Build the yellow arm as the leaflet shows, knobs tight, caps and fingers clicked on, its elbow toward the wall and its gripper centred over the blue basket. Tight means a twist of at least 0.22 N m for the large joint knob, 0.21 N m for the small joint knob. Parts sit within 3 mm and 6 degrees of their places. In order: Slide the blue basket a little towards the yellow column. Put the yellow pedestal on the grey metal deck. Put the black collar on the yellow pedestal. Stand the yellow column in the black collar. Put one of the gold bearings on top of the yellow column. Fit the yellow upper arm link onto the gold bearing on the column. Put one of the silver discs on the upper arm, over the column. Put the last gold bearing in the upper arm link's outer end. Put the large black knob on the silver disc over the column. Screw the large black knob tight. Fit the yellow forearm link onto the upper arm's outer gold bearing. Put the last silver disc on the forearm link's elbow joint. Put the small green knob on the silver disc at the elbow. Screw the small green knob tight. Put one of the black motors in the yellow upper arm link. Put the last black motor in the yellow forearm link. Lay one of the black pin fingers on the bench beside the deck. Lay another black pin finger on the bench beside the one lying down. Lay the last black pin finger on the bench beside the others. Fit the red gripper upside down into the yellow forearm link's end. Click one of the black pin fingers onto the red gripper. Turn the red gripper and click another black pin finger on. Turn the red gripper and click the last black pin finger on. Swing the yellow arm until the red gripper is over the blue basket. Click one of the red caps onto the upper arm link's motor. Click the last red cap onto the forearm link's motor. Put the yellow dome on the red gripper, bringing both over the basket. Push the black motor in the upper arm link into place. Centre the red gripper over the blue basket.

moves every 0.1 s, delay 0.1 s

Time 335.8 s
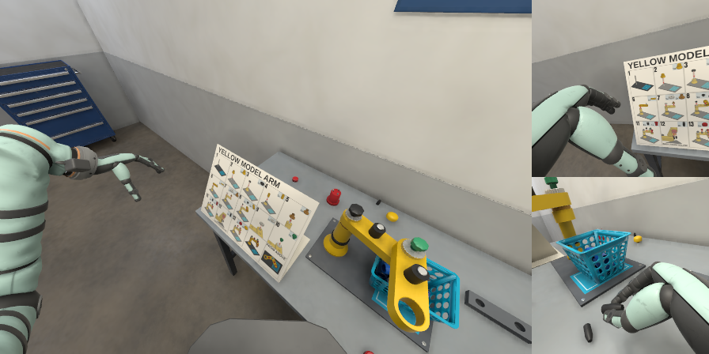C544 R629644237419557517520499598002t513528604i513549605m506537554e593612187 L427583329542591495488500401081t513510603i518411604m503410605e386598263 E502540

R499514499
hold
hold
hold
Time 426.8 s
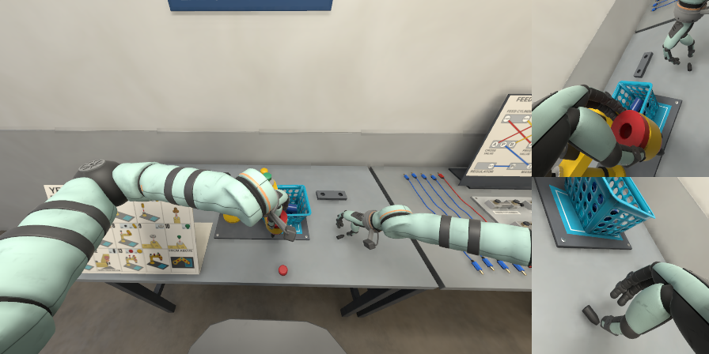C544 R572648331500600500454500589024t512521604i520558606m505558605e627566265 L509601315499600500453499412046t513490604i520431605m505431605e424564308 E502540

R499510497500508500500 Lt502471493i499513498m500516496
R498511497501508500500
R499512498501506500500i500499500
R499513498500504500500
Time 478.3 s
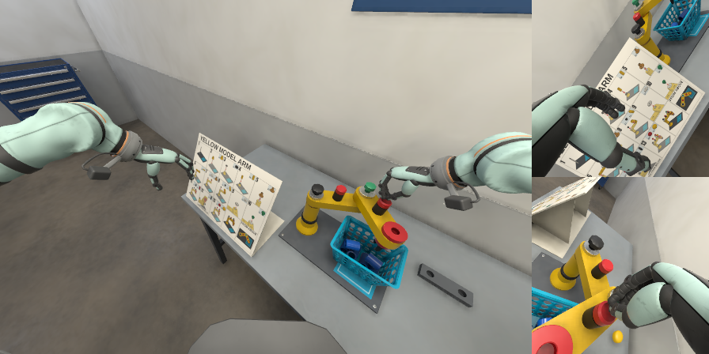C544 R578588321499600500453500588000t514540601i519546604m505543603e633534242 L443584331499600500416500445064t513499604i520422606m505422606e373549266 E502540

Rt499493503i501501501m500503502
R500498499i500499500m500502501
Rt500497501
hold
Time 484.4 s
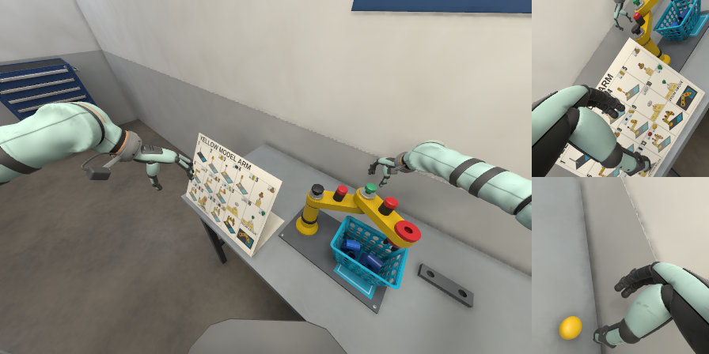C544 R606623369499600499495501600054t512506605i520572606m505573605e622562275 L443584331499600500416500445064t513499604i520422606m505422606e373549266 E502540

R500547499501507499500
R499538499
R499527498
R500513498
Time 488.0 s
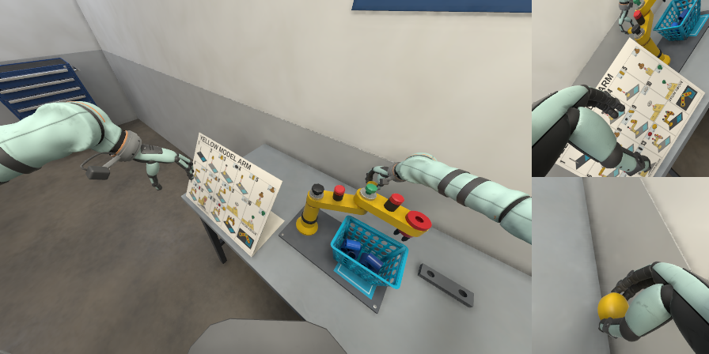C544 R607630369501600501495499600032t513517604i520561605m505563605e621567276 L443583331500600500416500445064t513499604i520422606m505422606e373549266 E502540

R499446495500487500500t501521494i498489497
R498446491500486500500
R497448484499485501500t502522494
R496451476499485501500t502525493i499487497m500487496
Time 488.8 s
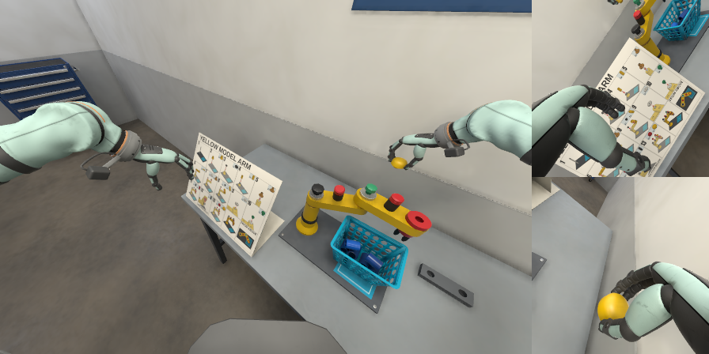C544 R604587352500600502452499588032t512517604i521561605m504562605e630548263 L443583331500600500416500445064t513499604i520422606m505422606e373549266 E502540

R489478452499484500500
R485481453499484501500t502525493i498488497m501487496
R481482453499485501500
R477482455499486501500t502524493
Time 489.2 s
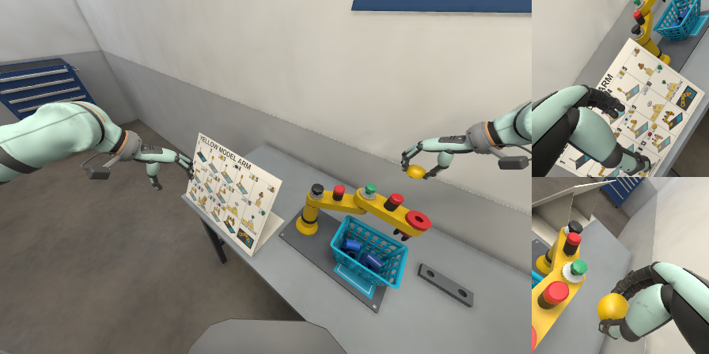C544 R599579335500600502435499576032t512517604i521561605m505562605e633539247 L442583331500600500416500445064t513499604i520422606m505422606e373549266 E502540

R474485456499486501500m500488496
R472491456499487501500t502523494
R473503458499488501500
R476517463499490501500t503523494i498489497
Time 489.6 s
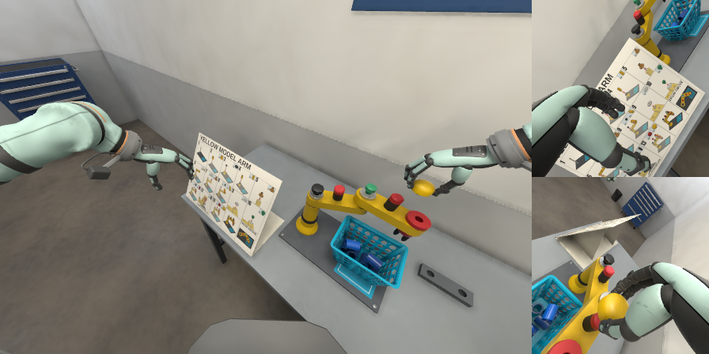C544 R587574313500600502420499559032t512516604i520560605m506562605e632528234 L443583331500600500416500445064t513499604i520422606m505422606e373549266 E502540

R484527474499493501500
R492533486
R497532494499499501500t502525493i499488497
R499526498
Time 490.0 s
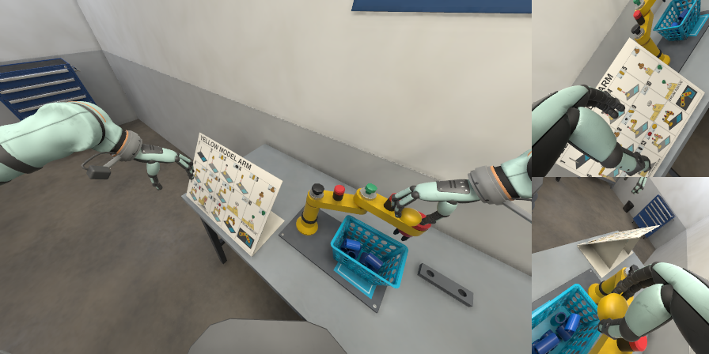C544 R581587304499600501415499553032t513516605i520560605m506562605e630524229 L443583331500600500416500445064t513499604i520422606m505422606e374549267 E502540

R500516499t502526492m499487496
R500505498
hold
hold
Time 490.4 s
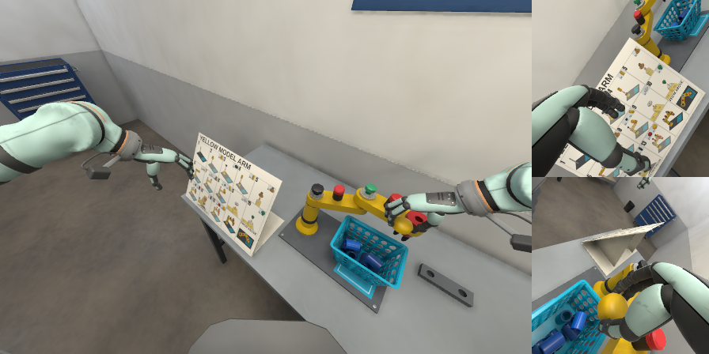C544 R580593304499600500415499552032t513516604i521560605m505562605e631526231 L443583331499600500416500445064t513499604i520422606m505422606e373549266 E502540

R505487501500503500500
R514477504500507500500
R527480509500512500500
R537489514500515500500
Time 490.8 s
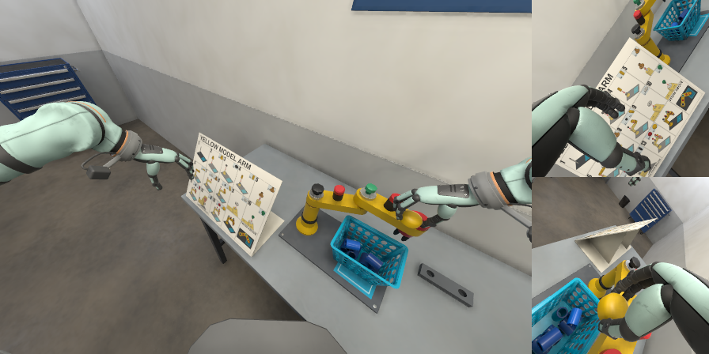C544 R585587305499600500419499559032t513517604i521560605m505562605e630523229 L443583331499600500416500445064t513499604i520422606m505422606e373549266 E502540

R538500516500513500500t502525493
R531509515500510500500
R518516509
R506519502500502499500
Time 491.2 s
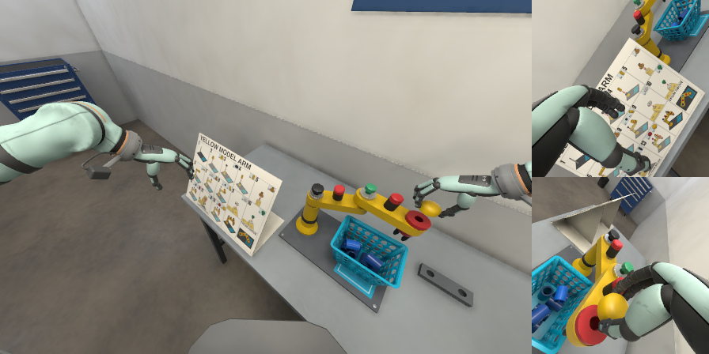C544 R599589312498600500431498572032t513516604i521560605m505562605e630523228 L443583331499600500416500445064t513499604i520422606m505422606e373549267 E502540

R500512499
R498503498
hold
hold
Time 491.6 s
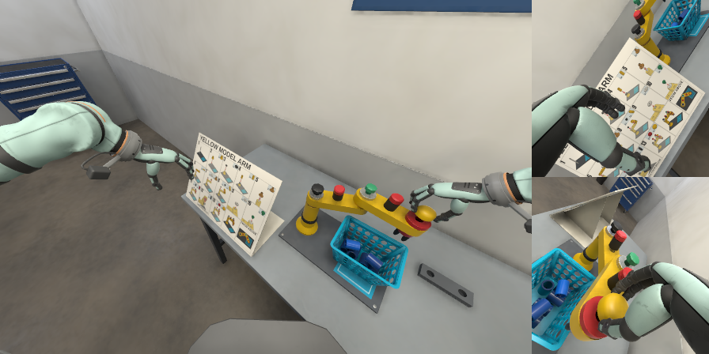C544 R600593312499600500431499573032t513516604i521560605m505562605e631525230 L443583331499600500416500445064t513499604i520422606m505422606e373549266 E502540

R501504499
R502510499500500501500
R501511499
R500508498
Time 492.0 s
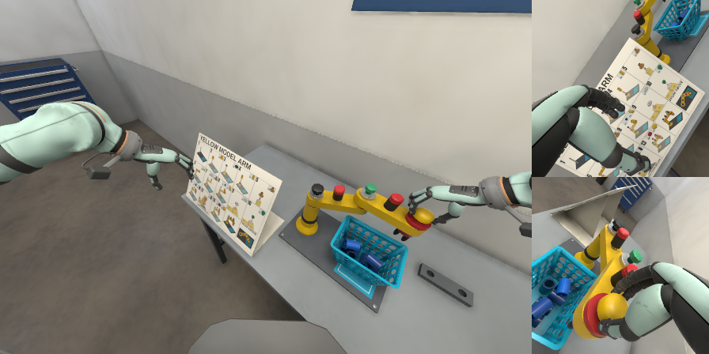C544 R600597312498600500431498573032t513516604i521560605m505562605e631526230 L443583331499600500416500445064t513499604i520422606m505422606e373549266 E502540

R499504498
hold
hold
R500499499
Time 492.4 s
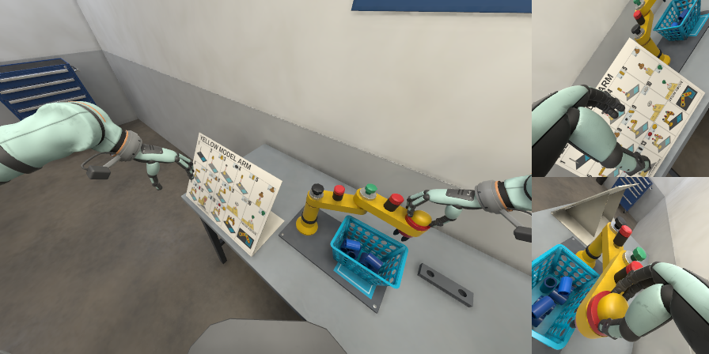C544 R600598312498600500431498573032t513516604i521560605m505562605e631527231 L443583331499600500416500445064t513499604i520422606m505422606e373549267 E502540

hold
Rt501524493m501488496
R499498499
R495498497500502500500
R490499495500505500500
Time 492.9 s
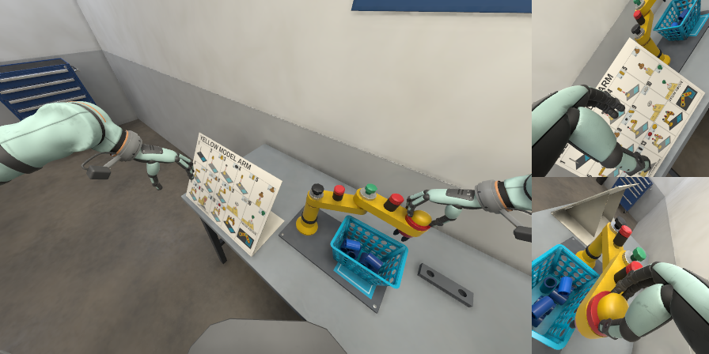C544 R600598312498600500432498573032t513516604i521560605m506562605e631527231 L443583331499600500416500445064t513499604i520422606m505422606e373549266 E502540

R487499494500507500500
R486498494500507500500
R485499495500506500500t503527493
R485499496500506501500
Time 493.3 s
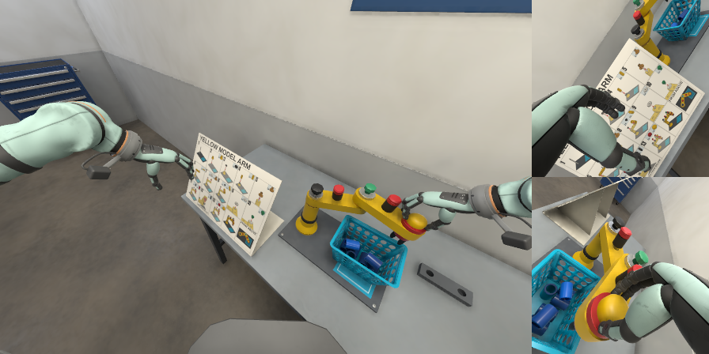C544 R595598310498600500438499579032t512515604i521559605m506561605e630524230 L442583331499600500416500445064t513499604i520422606m505422606e373549267 E502540

R485499497500507501500e500500499
R484499497500507500500t503528492i498492498m499491497
R484499497501506500500
R485499497501506500500
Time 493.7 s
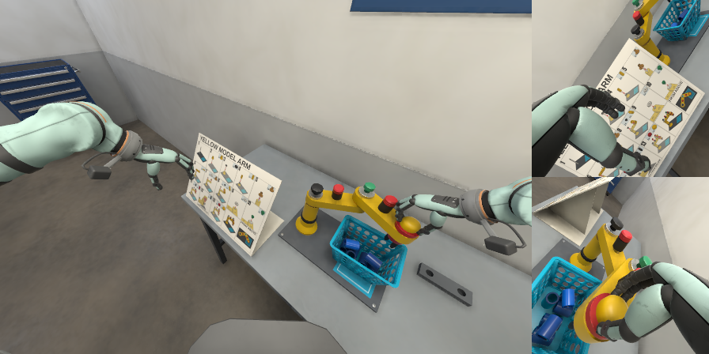C544 R590598308498600500447499585032t513513605i520557605m506559604e629523229 L442583331499600500416500445064t513499604i520422606m505422606e373549267 E502540

R485499497500506501500
R485499497500506501500
R486500496500506500500
R487500497501506500500
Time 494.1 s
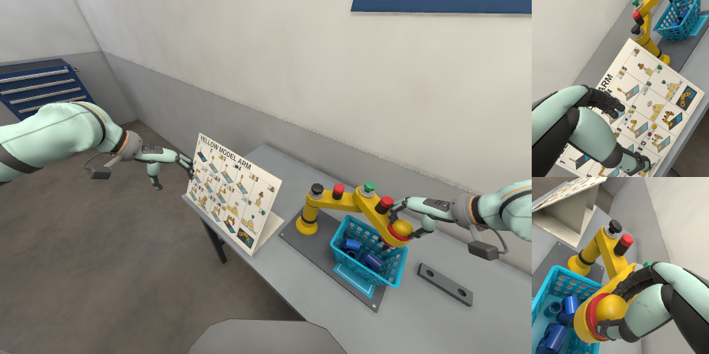C544 R584598306498600500456499590032t514514605i519558605m505559604e629522229 L443583331499600500416500445064t513499604i520422606m505422606e373549267 E502540

R492499498t500528492
hold
hold
hold
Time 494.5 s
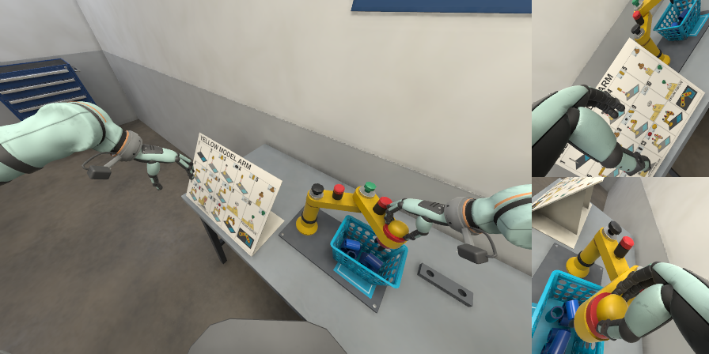C544 R581598305498600501460498592032t514514604i519559605m505560605e629523230 L443583331499600500416500445064t513499604i520422606m505422606e373549267 E502540

R498499503
R496499505
R497500504
Rt499528492
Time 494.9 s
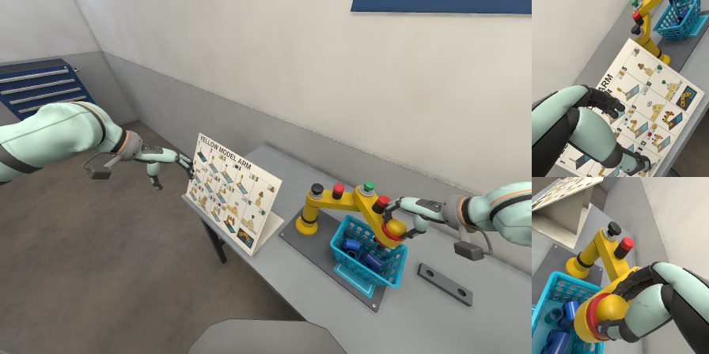C544 R580598307498600501460498592032t514514604i519559605m505560605e630524231 L442583331499600500416500445064t513499604i520422606m505422606e373549267 E502540

hold
hold
R499500502
R500500503
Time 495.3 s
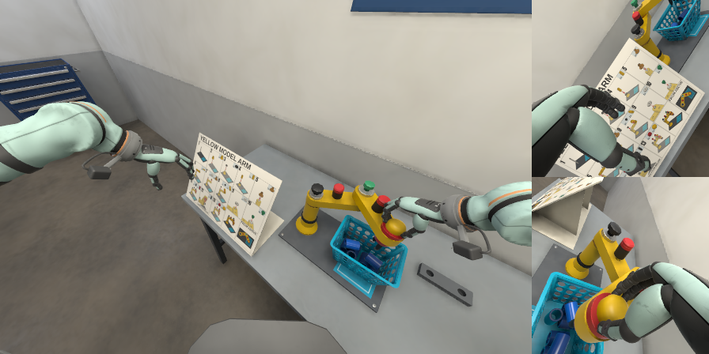C544 R580598307498600501460498592032t513514604i519559605m505560605e630525231 L443583331499600500416500445064t513499604i520422606m505422606e373549267 E502540

hold
hold
hold
R499500501
R499500500
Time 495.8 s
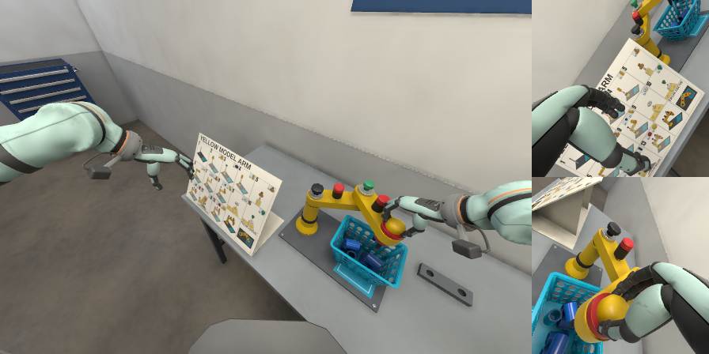C544 R580598307498600501460498592032t513514604i519559605m505560605e631525232 L443583331499600500416500445064t513499604i520422606m505422606e373549267 E502540

hold
R500500500
hold
hold
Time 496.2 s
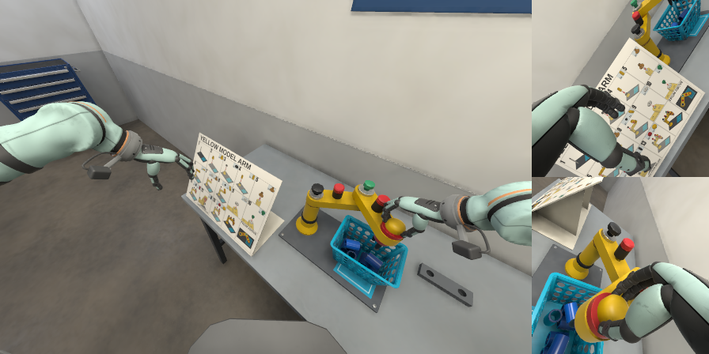C544 R580598307498600501460498592032t512515604i519559605m505560605e631525231 L443583331499600500416500445064t513499604i520422606m505422606e373549267 E502540

R500499499
hold
R500499500
hold
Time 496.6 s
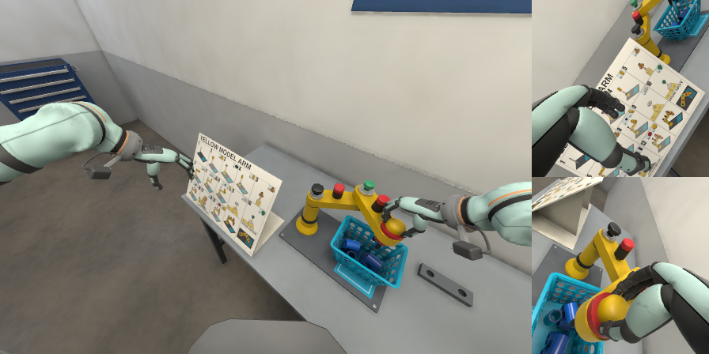C544 R580598307498600501460498592032t511515604i519559605m505561605e630525231 L443584331499600500416500445064t513499604i520422606m505422606e374549267 E502540

Rt501517497i500494499m500493498
Rt500503500i500499500m500499500
Rt500499500i500501500m500501500
Rt500499500i499502500m500502500
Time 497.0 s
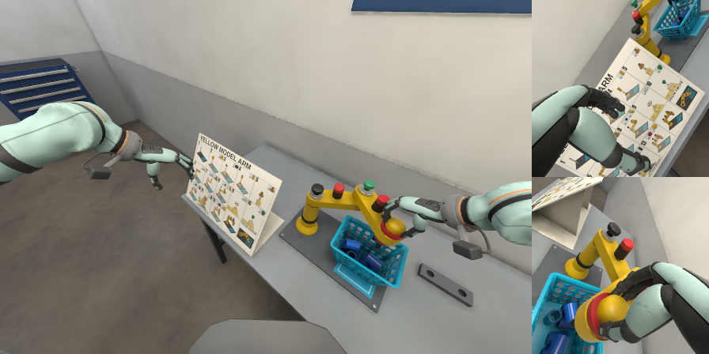C544 R580598307498600501460498592035t511513605i520559605m505561605e630525231 L443583331499600500416500445064t513499604i520422606m505422606e373549267 E502540

Rt500499500i500503500m500502500
Rt500499500i500503500m500503500
Rt501495499i500506500m500507500
Rt501496499i500506500m500509500
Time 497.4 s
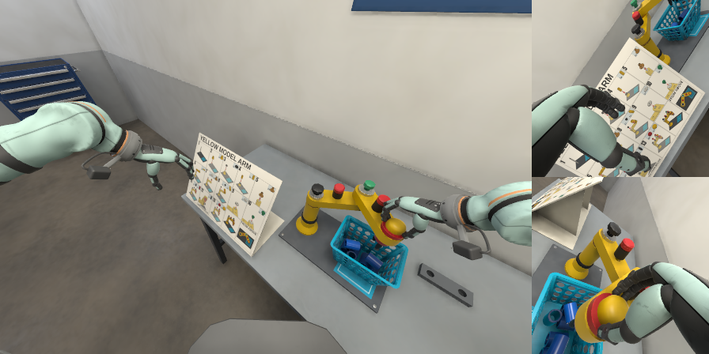C544 R580598307498600501460498592039t511511605i519563605m505564605e631525231 L443583331499600500416500445064t513499604i520422606m505422606e374549267 E502540

Rt501499500m500506500
Rm500501500
R500494498t501498500i501505500m500502500
R500484499t501497500
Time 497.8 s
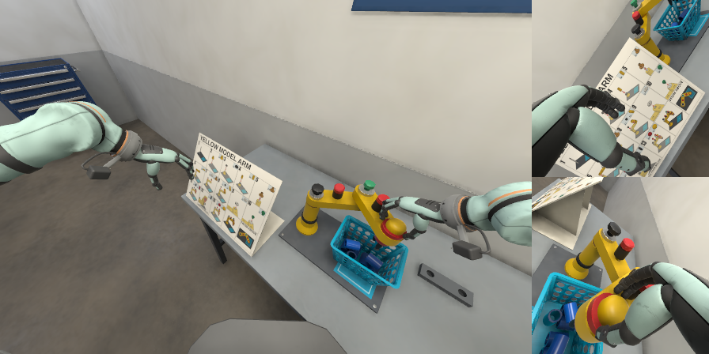C544 R580598307498600501460498592048t512509604i519568605m505570605e631525231 L443583331499600500416500445064t513499604i520422606m505422606e373549266 E502540

R499473500
R497463503
R491464511t500503500i500499500m500500501
R481479524499500500500t500509500i499496500m500497500
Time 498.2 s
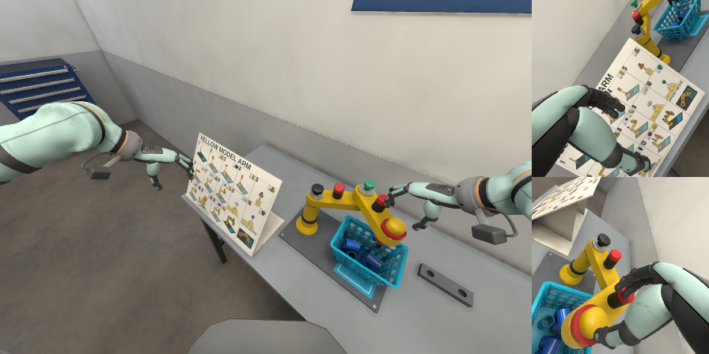C544 R579585308498600501460498592053t513506604i520572605m505572605e628520228 L443583331499600500416500445064t513499604i520422606m505422606e374549267 E502540

R475492535t500502500i500499500m500500501
R474498541i500499500m500498500e505565568
R471499540501500499500e490546565
R469498538501500498500e482532560
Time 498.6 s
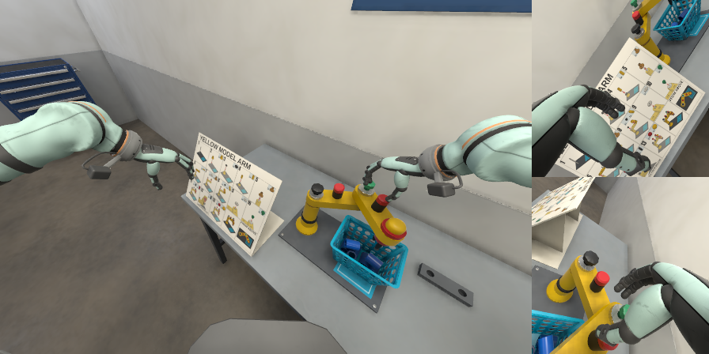C544 R568582324498600499460500592048t513510604i520570605m505571605e633543249 L442583331499600500416499445064t513499604i520422606m505422606e373549266 E502540

R471501533e479525550
R477511525e482521535
R486518517e487518521
R495521507
